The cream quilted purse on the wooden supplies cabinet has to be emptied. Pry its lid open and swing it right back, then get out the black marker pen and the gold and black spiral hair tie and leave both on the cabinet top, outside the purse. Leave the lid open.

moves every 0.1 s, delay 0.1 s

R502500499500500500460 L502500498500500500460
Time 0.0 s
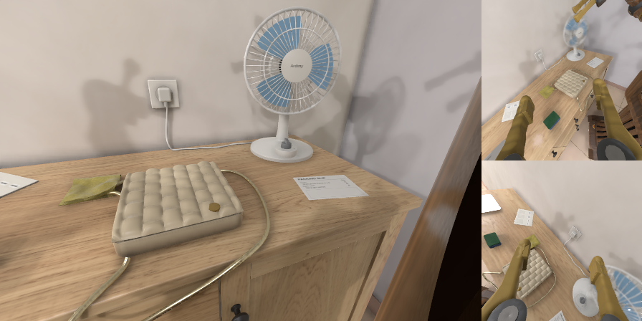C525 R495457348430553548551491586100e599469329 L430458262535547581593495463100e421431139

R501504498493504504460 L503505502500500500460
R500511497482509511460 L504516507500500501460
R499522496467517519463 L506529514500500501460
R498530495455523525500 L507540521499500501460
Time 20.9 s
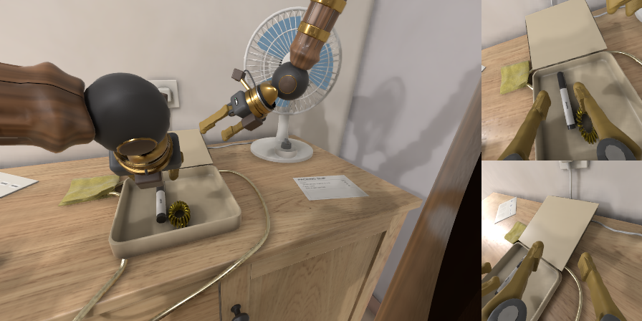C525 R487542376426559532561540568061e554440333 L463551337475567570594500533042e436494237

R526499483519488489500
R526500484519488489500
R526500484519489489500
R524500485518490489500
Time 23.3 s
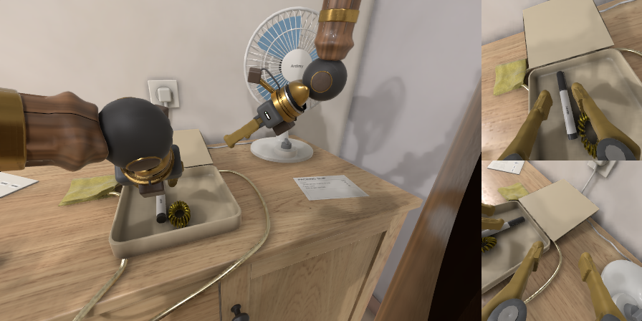C525 R500542367431562539549500587061e546433328 L461558340474567570594500534036e440498238

L500521501
L500518500
L501513498
hold
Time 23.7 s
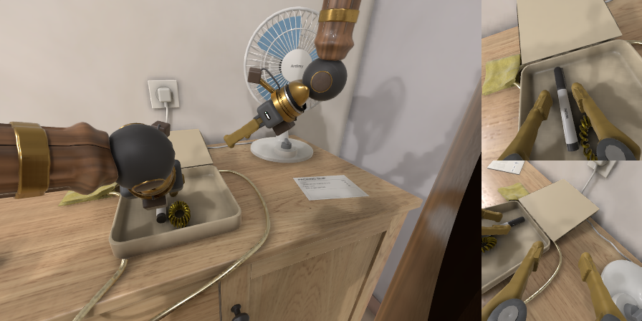C525 R500542367431562539549500587061e546433328 L461564341475567570594500534036e442502239

hold
L501501498500500500473
L501500498
hold
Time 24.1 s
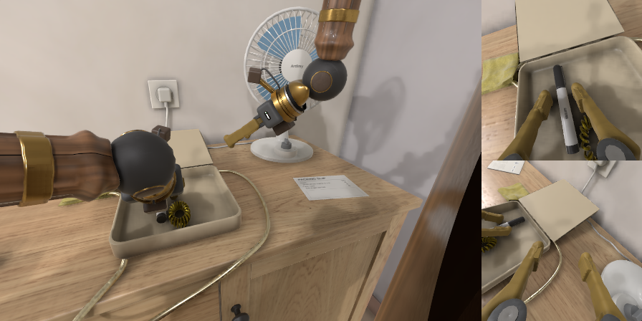C525 R500542367431562539549500587061e546433328 L461565341475567570594500534022e442502239

hold
hold
hold
L501498498
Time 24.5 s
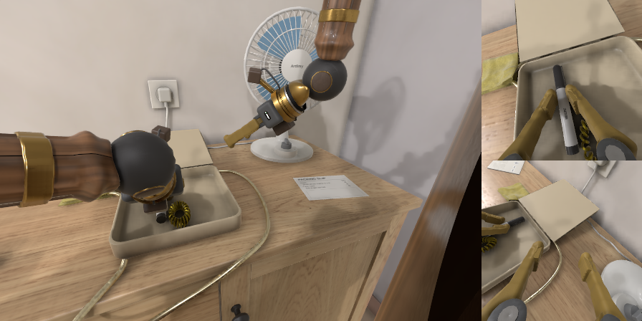C525 R500542367431562539549500587061e546433328 L461565341475567570594500534015e442502239

L501491498
L501483498
L501473498
L501466498
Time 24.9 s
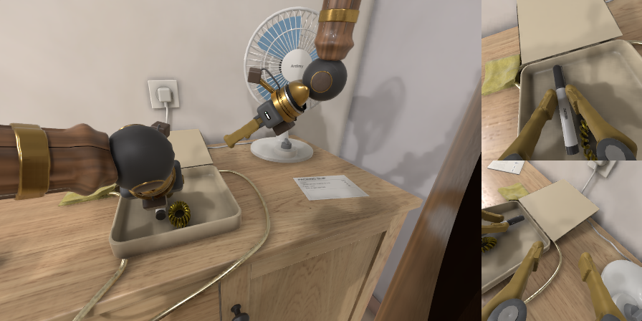C525 R500542367431562539549500587061e546433328 L461561341475567570594500534015e441500239

L501466498
L501471498
L502481498
hold
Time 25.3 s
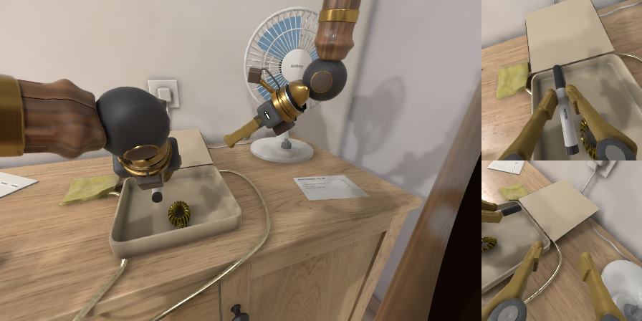C525 R500542367431562539549500587061e546433328 L461552341475567570594500534015e439495239

hold
hold
hold
L494499492
L485500486
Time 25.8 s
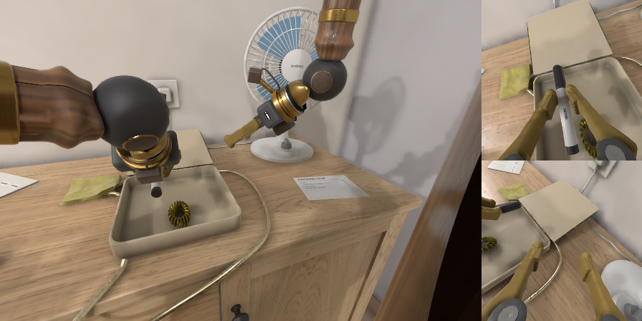C525 R500542367431562539549500587061e546433328 L461551341475567570594500534015e438494239

L472500476
L462500469
L456499463
L454501460
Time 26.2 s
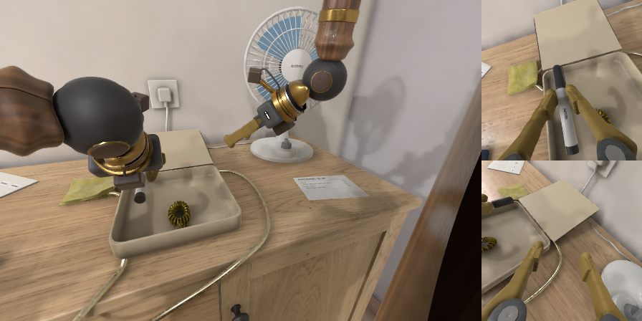C525 R500542367431562538549500587061e546433328 L452551334475567570594500534015e428493231

L458510463
L465521469
L477531480
L488536488
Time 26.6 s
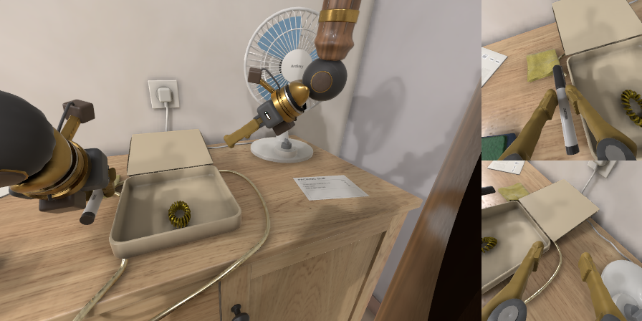C525 R500542367431562538549500587061e546433328 L439555324475567570594500534015e418494221

L496533494
L500526497
L502517498
hold
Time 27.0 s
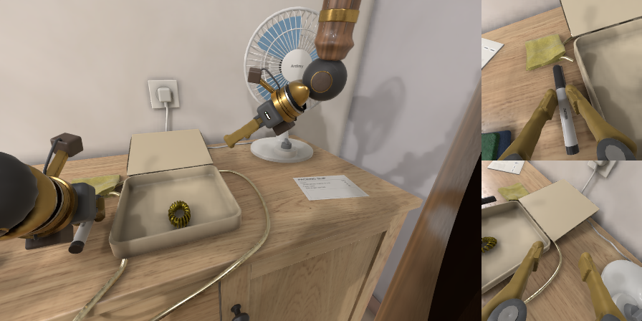C525 R500542367431562539549500587061e546433328 L437565322474567570594500534015e419500220

hold
hold
hold
L501499499500500500515
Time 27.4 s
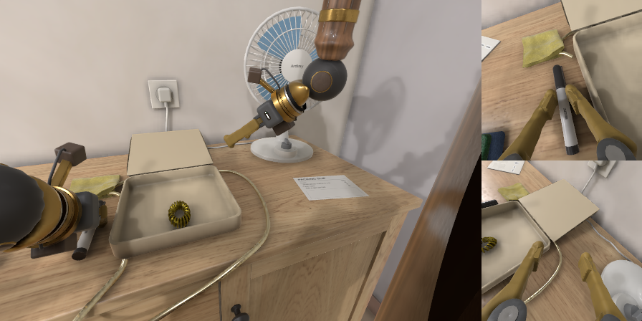C525 R500542367431562539549500587061e546433328 L437566322475567570594500534015e419501221

hold
hold
hold
L501498498
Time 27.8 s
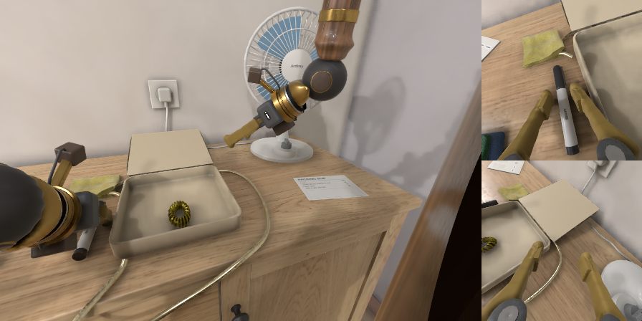C525 R500542367431562539549500587061e546433328 L437566322475567570594500534030e419501221

L502489498
L502477498
L504461498
L510453499
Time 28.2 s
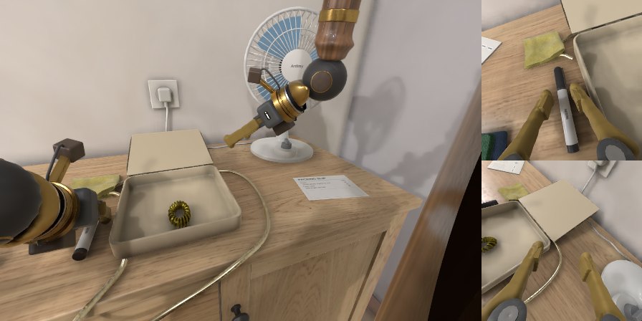C525 R500542367431562539549500587061e546433328 L437562322475567570594500534030e418497220

L526458500
L545471501499501500500
L561486502
L570495503500502500536
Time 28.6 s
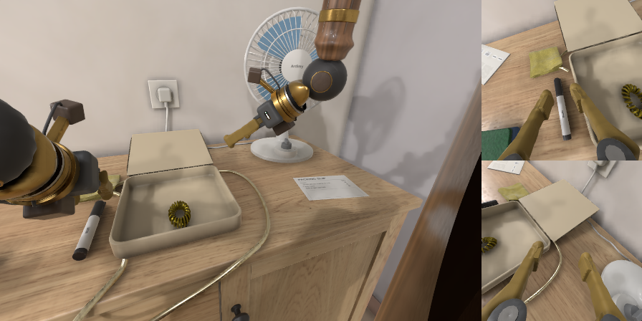C525 R500542367431562539549500587061e546433328 L445550322475567570594500534030e420491225

L572500503500502500500
L570502502
L559502502
L546502501500501500500
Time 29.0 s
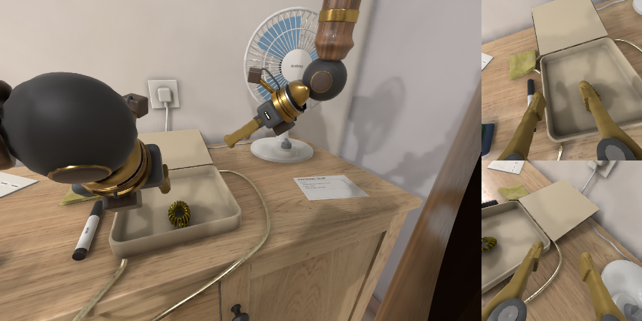C525 R500542367431562539549500587061e546433328 L466550324476567570595500532066e431494234

L529501500
hold
hold
hold
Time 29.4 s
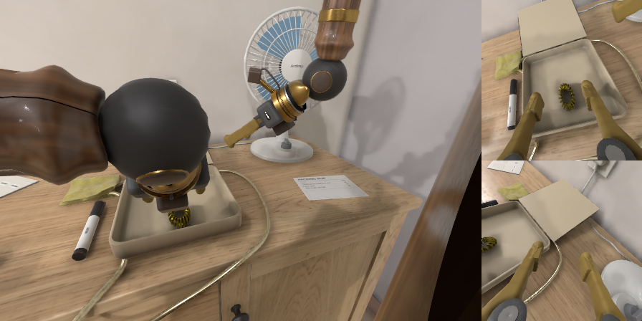C525 R500542367431562539549500587061e546433328 L476551324477567571595500531066e436495237

hold
L500507503500499500492
L500514507500498500500
L499521510
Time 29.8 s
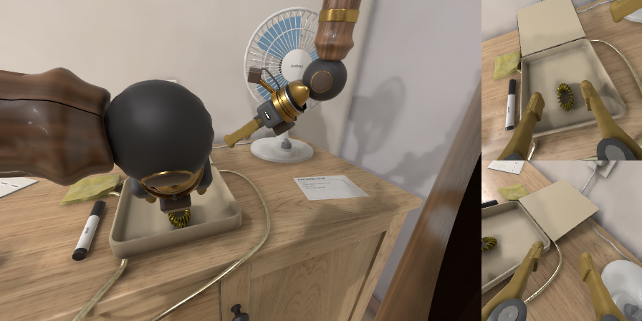C525 R500542367431562539549500587061e546433328 L476552325476567570595500532058e436496237

L499524510500498500500
L499524508
L500523505
L500521502500499501500
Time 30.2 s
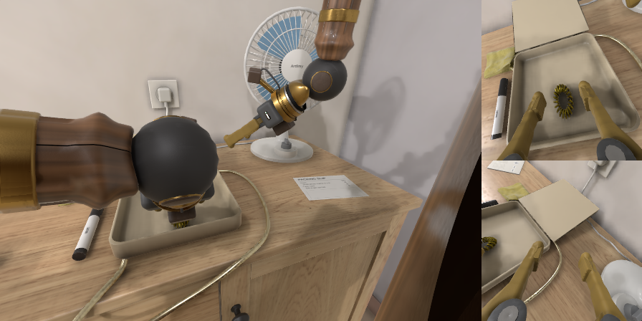C525 R500542367431562539549500587061e546433328 L475560328475567570594500534058e440500238

L501518500
L501512499
L501507499500500500500
hold
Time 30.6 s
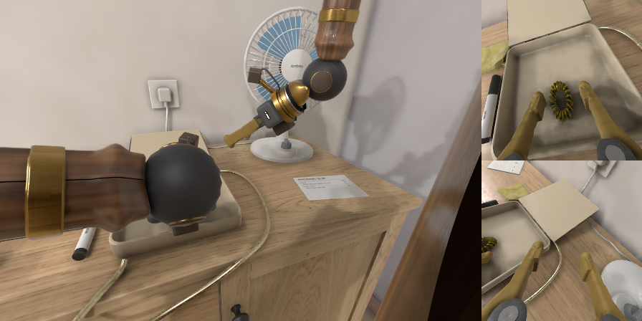C525 R500542367431562539549500587061e546433328 L475565329474567570594500534058e442503238

L501500499500500500461
hold
hold
hold
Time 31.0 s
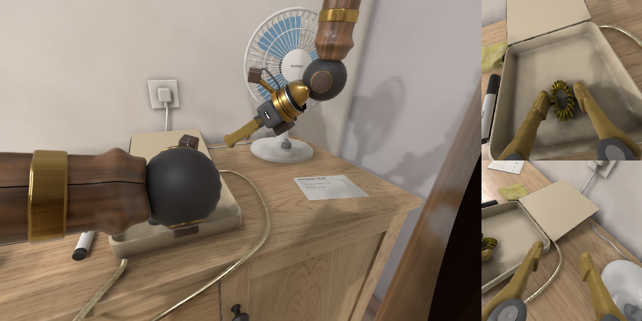C525 R500542367431562539549500587061e546433328 L475565329474567570594500534022e442503238

hold
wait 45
L501498498
L501492498
L501484499
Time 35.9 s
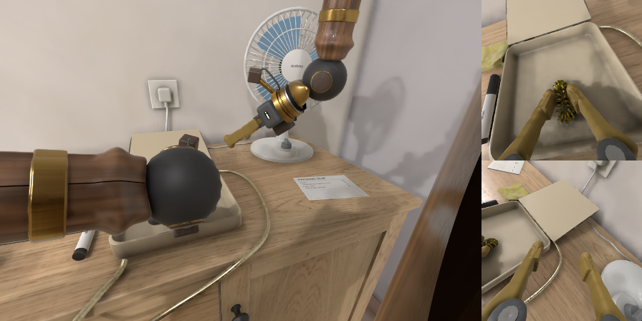C525 R500542367431562539549500587061e546433328 L475565329474567570594500534019e442503238

L501473499
L501467499
L501466499
L501472498
